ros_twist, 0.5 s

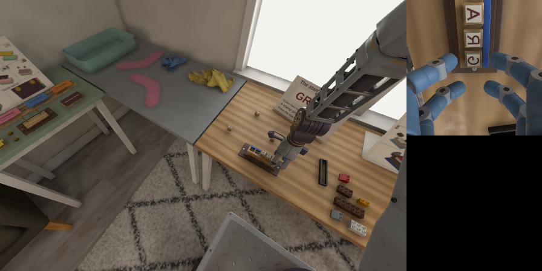R 660 141 66, 0 0 -100, 100 1 -1, 35, tips 18 -26 146, 18 25 147, -18 19 145, -18 -19 145. Base. Camera 228 231 691, 47 32 -82, 57 -82 0

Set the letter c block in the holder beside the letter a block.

twist: {linear: {x: 0.094, y: 0.072, z: 0.032}, angular: {x: 0.00, y: 0.00, z: -0.33}}
gripper: {position: 0.044}
thumb: {thumb_x: 0.000, thumb_y: 0.000, thumb_z: 0.000}
index: {index_x: 0.000, index_y: 0.000, index_z: 0.000}
middle: {middle_x: 0.000, middle_y: 0.004, middle_z: -0.001}
ring: {ring_x: 0.000, ring_y: -0.006, ring_z: 0.001}
cmd_vel: {linear: {x: 0.000, y: 0.000}, angular: {z: 0.000}}
